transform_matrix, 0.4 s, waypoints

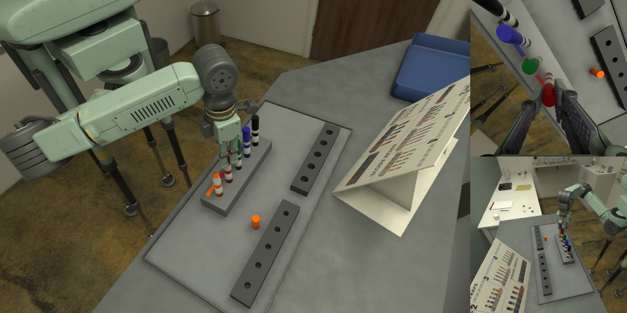R 592 26 156, 0 0 -100, 94 -34 0, 19. Base. Camera 934 -261 707, -46 42 -78, 73 69 -5
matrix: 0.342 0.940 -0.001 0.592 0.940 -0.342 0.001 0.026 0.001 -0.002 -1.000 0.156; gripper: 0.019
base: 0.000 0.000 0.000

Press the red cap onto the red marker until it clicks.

matrix: 0.342 0.940 0.001 0.592 0.940 -0.342 0.004 0.026 0.004 0.000 -1.000 0.136; gripper: 0.008
